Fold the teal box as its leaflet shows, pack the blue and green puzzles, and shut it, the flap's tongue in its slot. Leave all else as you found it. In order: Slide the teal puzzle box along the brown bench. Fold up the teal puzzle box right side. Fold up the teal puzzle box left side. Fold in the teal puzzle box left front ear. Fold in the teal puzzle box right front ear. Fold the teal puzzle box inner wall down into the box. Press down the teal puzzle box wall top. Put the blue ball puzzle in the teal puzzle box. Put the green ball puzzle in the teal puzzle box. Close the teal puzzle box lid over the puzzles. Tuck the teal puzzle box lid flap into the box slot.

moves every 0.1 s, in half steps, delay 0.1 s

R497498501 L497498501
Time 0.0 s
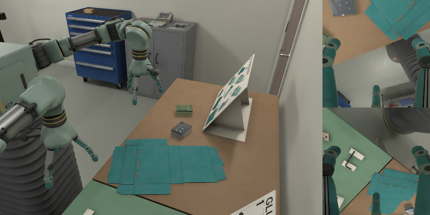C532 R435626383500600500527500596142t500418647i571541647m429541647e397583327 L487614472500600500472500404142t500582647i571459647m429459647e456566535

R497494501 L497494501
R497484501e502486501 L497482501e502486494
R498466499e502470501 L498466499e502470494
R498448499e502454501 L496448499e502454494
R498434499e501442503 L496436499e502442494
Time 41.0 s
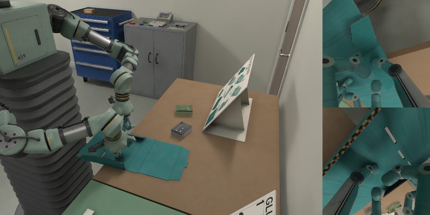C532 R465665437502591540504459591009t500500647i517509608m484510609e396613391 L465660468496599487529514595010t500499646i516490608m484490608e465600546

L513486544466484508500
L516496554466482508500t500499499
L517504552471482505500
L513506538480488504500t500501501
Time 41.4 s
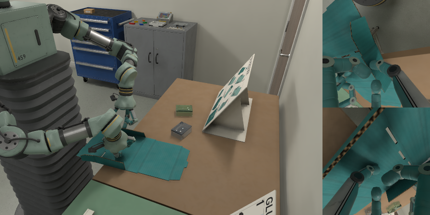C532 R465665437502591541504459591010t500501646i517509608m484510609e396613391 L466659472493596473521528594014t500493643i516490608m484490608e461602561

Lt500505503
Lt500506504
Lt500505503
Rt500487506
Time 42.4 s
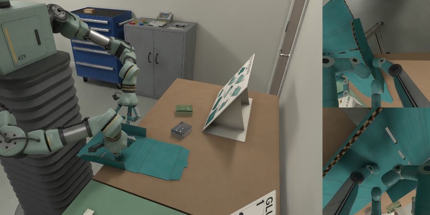C532 R465665437502591541504459591010t500500646i517509608m484510609e396613391 L468659478494592462514539591010t500500647i516490608m484490608e457603569

hold
hold
L484500511506486500500
L468502519511474499500
L456504526515464499500
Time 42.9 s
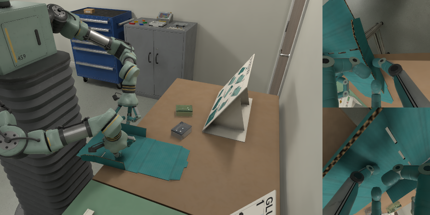C532 R465665437502591541504459591010t500500646i517509608m484510609e396613391 L468660478494592462513538591010t500500647i516490608m484490608e457604569

L452504524517460499500
L455504521516458501500
L457504515516458501500e497514484
L460504512516458503500
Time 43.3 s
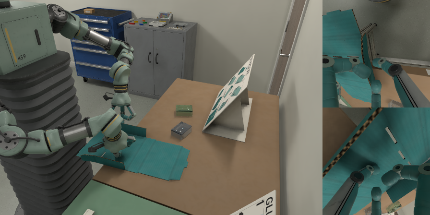C532 R465665437502591541504459591010t500500646i517509608m484510609e396613391 L462661482501595469496531595010t500500647i516490608m484490608e456604570

L461506508516458503500
L462506507516458503500
L463504503514460502500
L470500488511468504500
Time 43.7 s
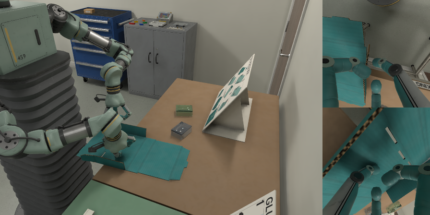C532 R465665437502591541504459591010t500500646i517509608m484510609e396613391 L455662484506598479470521593010t500500647i516490608m484490608e456606566

L475494473511474504500
L482490458513476506500
L488490452516472509500
L498490449517468512500
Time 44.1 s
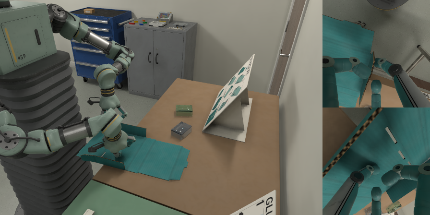C532 R465665437502591541504459591010t500500646i517509608m484510609e396613391 L450662481507599487455514588010t500500647i516490608m484490608e458607558

Rt500488506 L506490449517466512500
L514492452513464511500
L521494454510464508500
L529496461507462504500
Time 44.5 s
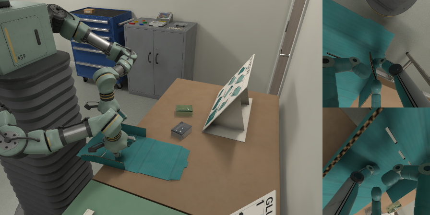C532 R465665437502591541503459591010t500500646i517509608m484510609e396613391 L451661473502600497438503579010t500501647i516490608m484490608e463604544

L536496468503462503500
L543498478500460500500t500499499e502498480
L546500488498460499500
L547502498498460499500
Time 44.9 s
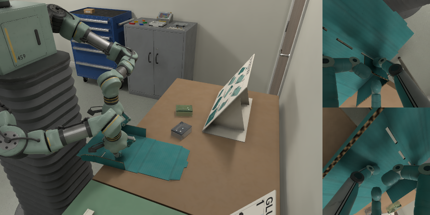C532 R465665437502591541503459591010t500501646i517509608m484510609e396613391 L456660467499600500423499564010t500501647i516490608m484490608e464602537

Rt500487506 L545504504500462500500t500498499
L534502507500472500500
hold
hold
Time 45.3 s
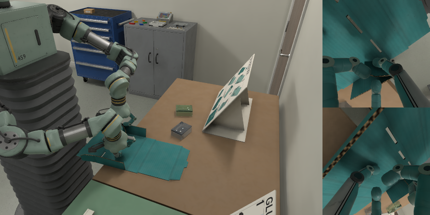C532 R465665437502591541504459591010t500501646i517509608m484510609e396613391 L463661467499600500411499546010t500500646i516490608m484490608e465602537

Lt500499500
hold
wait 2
L496498501500502500500
L482496498500514500500
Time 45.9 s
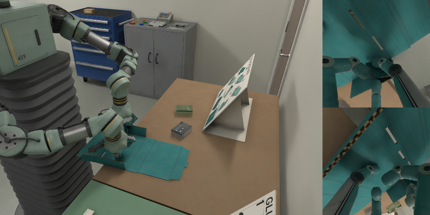C532 R465665437502591541504459591010t500501646i517509608m484510609e396613391 L464661467499600500410500544010t500499647i516490608m484490608e465601538

L464494495500530500500
L450492498500542500500t500501500
L445494507500546500500
L446496522500546500500
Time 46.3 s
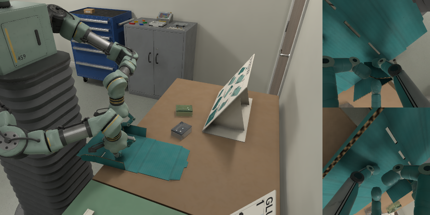C532 R465665437502591541504459591010t500501646i517509608m484510609e396613391 L460661467500600500416500555010t500499646i516490608m484490608e464602537

L452492531500544500500e494508523
L468456527500532500500e511482518
Rt500486506 L486418517498520499500e527452509
L511406506489518496500
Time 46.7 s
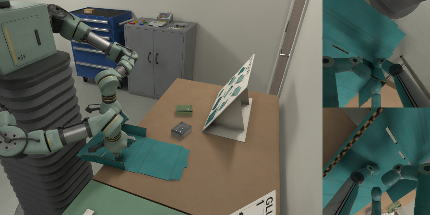C532 R465665437502591541504459591010t500501646i517509608m484510609e396613391 L453660470500600500430500572010t500500646i516490608m484490608e464602540

Rt500487506 L527424502481524494500
L537456502473530491500
L541478503470534490500
L543492504468534489500
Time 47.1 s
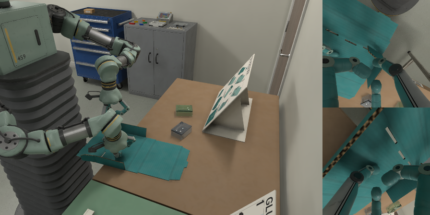C532 R465665437502591541504459591009t500500646i517509608m484510609e396613391 L455646471502600491442509581010t500500646i516490608m484490608e467596544

L543498504468534489500
L546500502468534489500
L546502502468534489500
L546502502466534489500e459538556
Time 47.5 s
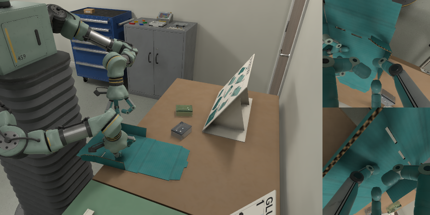C532 R465665437502591541504459591009t500500646i517509608m484510609e396613391 L462646471504596473459526587010t500500646i516490608m484490608e462602555

Rt500488506 L546502502466534487500
L546502502466534487500
L546500500466534487500
L546502502468534488500
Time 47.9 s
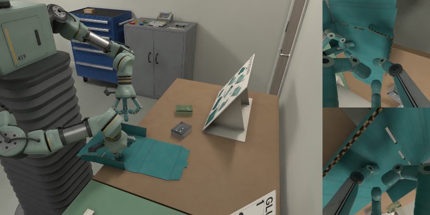C532 R465665437502591541504459591010t500500646i517509608m484510609e396613391 L469646470503590457476542587010t500500646i516490608m484490608e456607564

L544506502468534489500
L542522501470532488500
L538534500471528491500
L525532500482518492500
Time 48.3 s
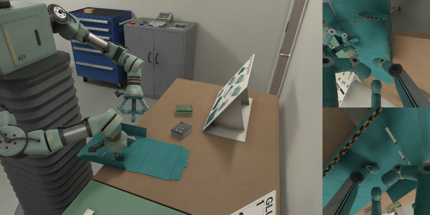C532 R465665437502591541504459591010t500500646i517509608m484510609e396613391 L476647470498581441495559581010t500500646i516490608m484490608e452610570

hold
hold
Rt500488506
hold
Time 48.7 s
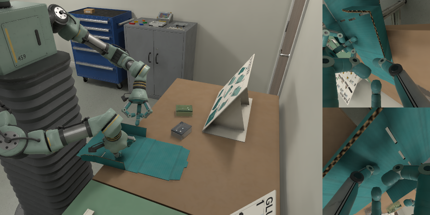C532 R465665437502591541504459591010t500500646i517509608m484510609e396613391 L481651470495575434505567574010t500500646i516490608m484490608e449613570

hold
L498508499
L496516499
L496520499
L498516499
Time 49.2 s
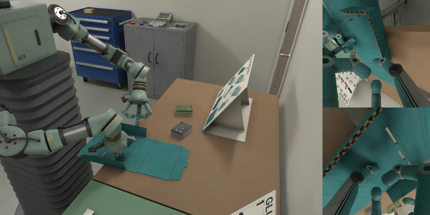C532 R465665437502591541504459591010t500500646i517509608m484510609e396613391 L480653470495575434505567574010t500500646i516490608m484490608e449613570

L498512499
L498510499
L498508499t500501501
hold
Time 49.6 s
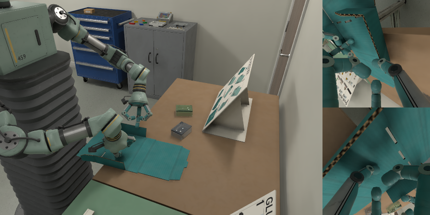C532 R465665437502591541504459591010t500500646i517509608m484510609e396613391 L480655470495575434506567574011t500497645i516490608m484490608e448614569

L497504495t500504502
L496502492t500505503
L494500487t500506504
L494500487t500507504
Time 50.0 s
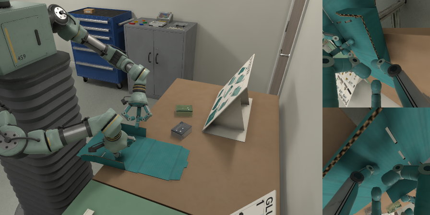C532 R465665437502591541504459591010t500500646i517509608m484510609e396613391 L480655469495575434505567574012t500496645i516490608m484490608e448615569

L494502485t500508504
L494502487t500508504
Rt500489506 L495506490t500509504
L497510495
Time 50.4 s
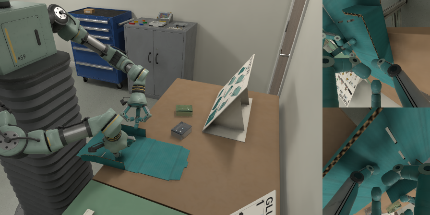C532 R465665437502591541504459591010t500500646i517509608m484510609e396613391 L479654467495575434505567574011t500497645i516490608m484490608e448615567

Lt500509504
L498510499t500510505
Rt500488505 L498510499t500512506
hold
Lt500513506
Lt500514507
R494490504 Lt500515507
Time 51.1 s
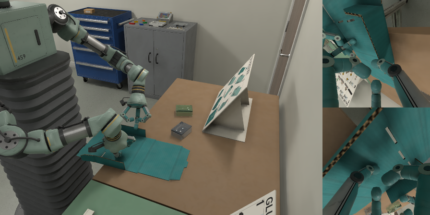C532 R465665437502591541504459591009t500500646i517509608m484510609e397613391 L479655466495574433505567574012t500496645i516490608m484490608e448615567

R494450504
R495424503 Lt500516507
R496416499t500498501e514462477
R491422495499504502500t500508497e508466475 Lt500517507
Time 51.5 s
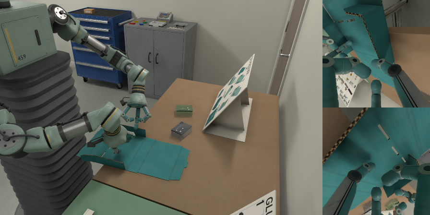C532 R464657438502591540504460591016t500490651i517509608m484510609e397610389 L479655466495574433505567574012t500497645i516490608m484490608e448615567

R482428492497514501500t500510496 Lt500518508
R469438486495524503500
R456458479492534504500t500503498 Lt500518508
R447478476492540506500
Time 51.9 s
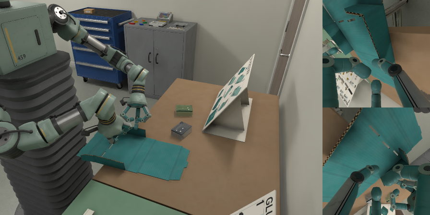C532 R462647437504592539510461592010t500499648i517509608m484510609e397605384 L479654466495574433505567574011t500498646i516490608m484490608e448615567

R445492476492542506500 Lt500518507
R445498476492544506500 Lt500518507
R445498476492544506500 Lt500519507
R443498475492544506500
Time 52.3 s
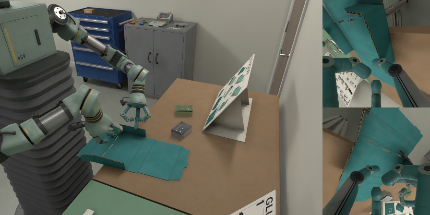C532 R453645432510594532535467588010t500500647i517509608m484510609e390603376 L479654466495574433505567574010t500499646i516490608m484490608e448615567

R445498474492544506500 Lt500519508
R445498476492544506500e459494472
R445498474492544506500 Lt500519508
R445498476492544506500
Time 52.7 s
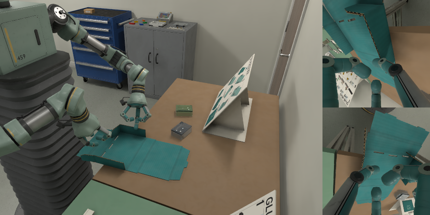C532 R444645428515596524556472578010t500500647i517509608m484510609e383602370 L479654466495574433506567574010t500500646i516490608m484490608e448615567

R445500476490544505500
R446508478492546506500
R451520482492546506500
R456544488493546508500 Lt500519508
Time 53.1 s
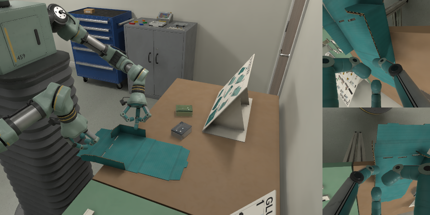C532 R436645424517597516573477564010t500500647i517509608m484510609e377600366 L479654466495574433506567574010t500500646i516490608m484490608e448615567

R461572496493544508500
R473584506496536507500
R487576519
R503550530497514503500e512544535 Lt500519507
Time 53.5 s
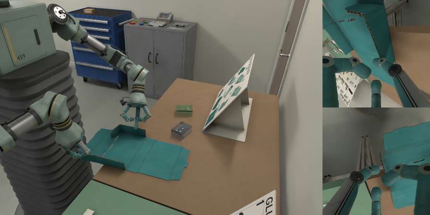C532 R429657422516598508588482543010t500500647i517509608m484510609e372604367 L479654466495574433506567574010t500500647i516490608m484490608e448615567

R512524542496510505500
R519506546495516509500
R522496547494522513500
R530492543494530517500
